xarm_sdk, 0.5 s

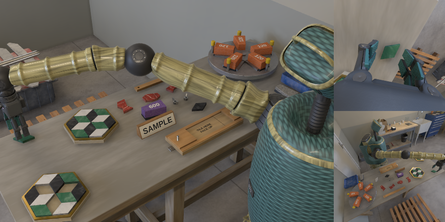R 1022 -352 65, 0 0 -100, 58 -81 0, 65. Base. Camera 526 816 1039, -5 -79 -62, -100 7 0
arm.set_servo_cartesian([1021.6, -351.8, 64.6, -179.9, 0.0, 35.8])
arm.set_gripper_position(493)
base.move(0.0, 0.0, 0.0)

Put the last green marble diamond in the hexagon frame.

arm.set_servo_cartesian([1014.8, -362.5, 25.9, -179.6, 0.3, 32.0])
arm.set_gripper_position(409)
